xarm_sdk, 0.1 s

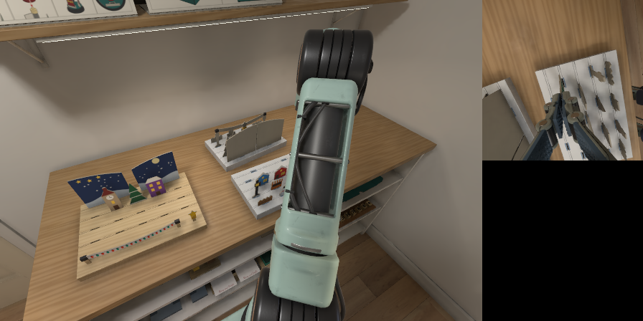R 469 -400 145, 0 0 -100, -100 -1 0, 2. Base. Head -27 43. Camera -6 97 637, 66 -33 -68, -45 -89 0
arm.set_servo_cartesian([469.2, -400.3, 145.5, 179.9, 0.0, -89.5])
arm.set_gripper_position(10)
base.move(0.0, 0.0, 0.0)
head.move(-26.8, 42.7)

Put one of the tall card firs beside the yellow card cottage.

arm.set_servo_cartesian([467.7, -400.8, 141.7, 179.9, 0.0, -89.5])
arm.set_gripper_position(0)
head.move(-26.7, 42.7)
